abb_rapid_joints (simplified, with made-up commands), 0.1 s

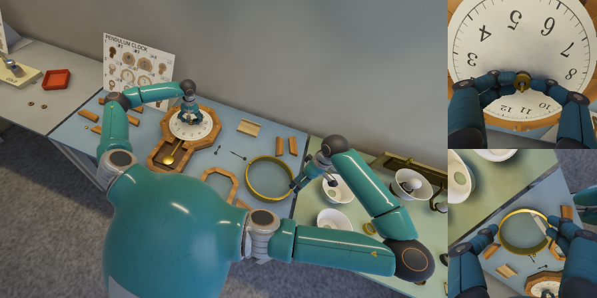R joints 83 111 -42 128 115 -92 -103, 352 -348 198, 0 1 -100, -85 53 0, 80, tips 0 -49 145, 12 48 146, -12 48 146. L joints 90 65 -62 93 -94 90 159, 547 241 46, 0 0 -100, -35 94 0, 19, tips 0 19 130, 12 -17 130, -12 -17 130. Torso joints 406. Base. Camera -109 -154 907, 55 16 -82, 38 -92 7
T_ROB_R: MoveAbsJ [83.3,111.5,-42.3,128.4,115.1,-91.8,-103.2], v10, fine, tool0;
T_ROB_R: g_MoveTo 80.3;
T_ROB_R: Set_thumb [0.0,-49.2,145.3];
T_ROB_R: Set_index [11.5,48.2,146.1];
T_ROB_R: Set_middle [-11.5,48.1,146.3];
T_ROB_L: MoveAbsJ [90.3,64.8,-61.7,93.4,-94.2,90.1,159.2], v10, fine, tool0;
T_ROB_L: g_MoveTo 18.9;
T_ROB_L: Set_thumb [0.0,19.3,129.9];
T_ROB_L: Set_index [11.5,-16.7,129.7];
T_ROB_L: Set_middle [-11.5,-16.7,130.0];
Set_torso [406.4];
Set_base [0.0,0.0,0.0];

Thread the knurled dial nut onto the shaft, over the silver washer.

T_ROB_R: MoveAbsJ [83.3,111.4,-42.3,128.3,115.1,-91.8,-103.1], v10, fine, tool0;
T_ROB_R: g_MoveTo 80.2;
T_ROB_R: Set_thumb [0.0,-49.6,145.3];
T_ROB_R: Set_index [11.5,48.6,146.1];
T_ROB_R: Set_middle [-11.5,48.2,146.4];
T_ROB_L: MoveAbsJ [90.1,64.6,-61.9,93.2,-94.4,89.9,159.2], v30, fine, tool0;
T_ROB_L: g_MoveTo 4.2;
T_ROB_L: Set_thumb [0.0,14.1,127.6];
T_ROB_L: Set_index [11.5,-12.3,127.5];
T_ROB_L: Set_middle [-11.5,-11.8,127.7];
Set_base [0.0,0.1,0.0];
